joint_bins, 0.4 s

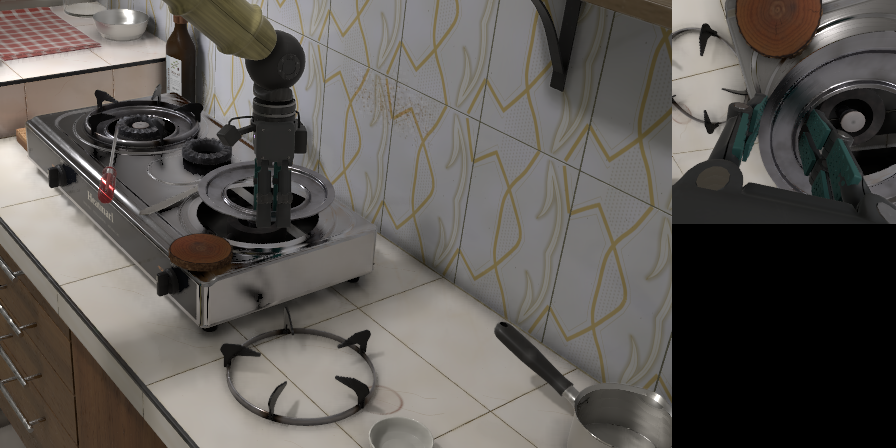R joints 137 0 -13 90 4 -50 23, 806 -362 166, -5 -9 -99, 58 81 -10, 50. Torso joints 538. Camera -46 -1312 836, 64 61 -48, 72 -69 8

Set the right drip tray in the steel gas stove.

125 126 130 133 129 137 129 81 128
